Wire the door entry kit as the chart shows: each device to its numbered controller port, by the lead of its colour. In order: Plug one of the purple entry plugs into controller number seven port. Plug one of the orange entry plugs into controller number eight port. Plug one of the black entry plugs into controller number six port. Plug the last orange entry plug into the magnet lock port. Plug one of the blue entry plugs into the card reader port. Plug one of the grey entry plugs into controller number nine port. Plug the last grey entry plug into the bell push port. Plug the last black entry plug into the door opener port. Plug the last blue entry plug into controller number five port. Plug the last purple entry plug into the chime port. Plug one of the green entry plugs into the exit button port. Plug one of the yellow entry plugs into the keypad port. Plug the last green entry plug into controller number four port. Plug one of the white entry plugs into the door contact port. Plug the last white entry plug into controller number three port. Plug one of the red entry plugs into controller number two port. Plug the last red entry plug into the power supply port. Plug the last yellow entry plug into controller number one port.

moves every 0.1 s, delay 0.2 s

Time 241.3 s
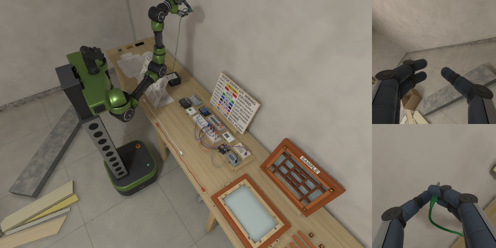C551 R501635593581537545500576435000t500488645i512499643m488511646e447713544 L251777668404525509525572565022t500520645i512480647m488481647e320819603

hold
hold
hold
hold
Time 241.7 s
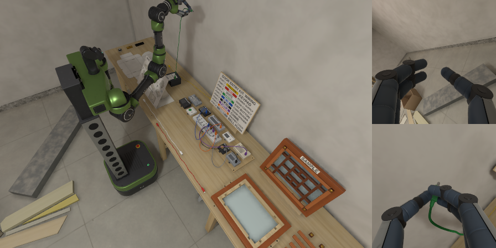C551 R501635593581537545500576435000t500488645i512499643m488511646e447713544 L251777668404525509525572565022t500520645i512480647m488481647e320819603

hold
hold
hold
hold
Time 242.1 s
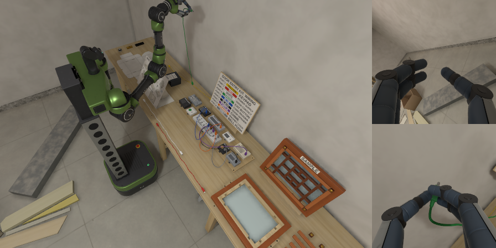C551 R501635593581537545500576435000t500488645i512499643m488511646e447713544 L251777668404525509525572565022t500520645i512480647m488481647e320819603

hold
hold
hold
hold
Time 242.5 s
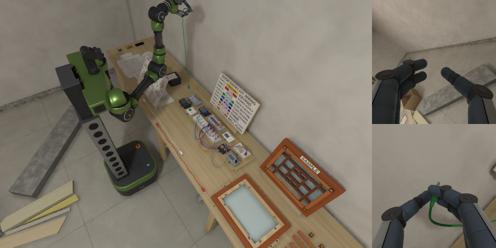C551 R501635593581537545500576435000t500488645i512499643m488511646e447713544 L251777668404525509525572565022t500520645i512480647m488481647e320819603

hold
hold
hold
hold
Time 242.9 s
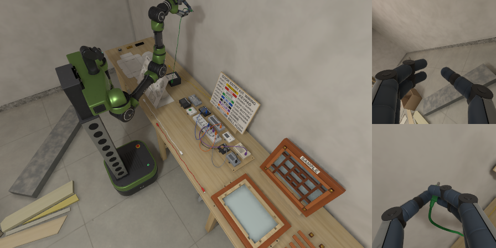C551 R501635593581537545500576435000t500488645i512499643m488510646e447713544 L251777668404525509525572565022t500520645i512480647m488481647e320819603

hold
hold
hold
hold
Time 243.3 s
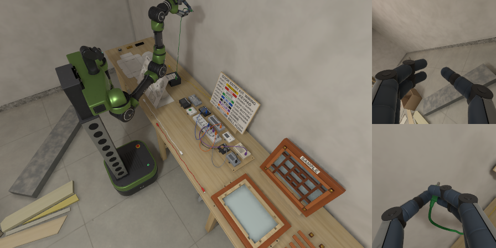C551 R501635593581537545500576435000t500488645i512499643m488510646e447713544 L251777668404525509525572565022t500520645i512480647m488481647e320819603

hold
hold
hold
Rt500509496m500485493
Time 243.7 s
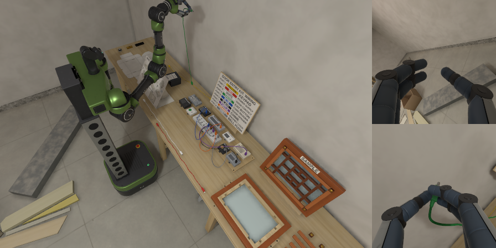C551 R501635593581537545500576435000t500488645i512499643m488510646e447713544 L251777668404525509525572565022t500520645i512480647m488481647e320819603

hold
hold
hold
hold
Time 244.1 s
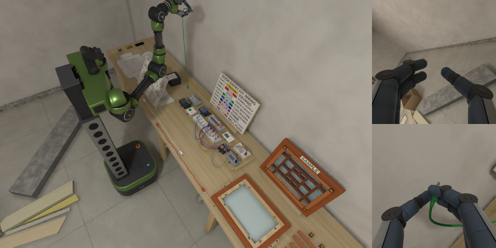C551 R501635593581537545500576435000t500489645i512499643m488511646e447713544 L251777668404525509525572565022t500520645i512480647m488481647e320819603

hold
hold
hold
hold
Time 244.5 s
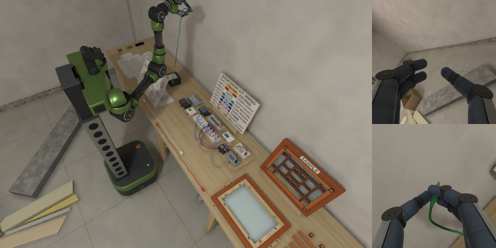C551 R501635593581537545500576435000t500489645i512499643m488511646e447713544 L251777668404525509525572565022t500520645i512480647m488481647e320819603

hold
hold
hold
hold
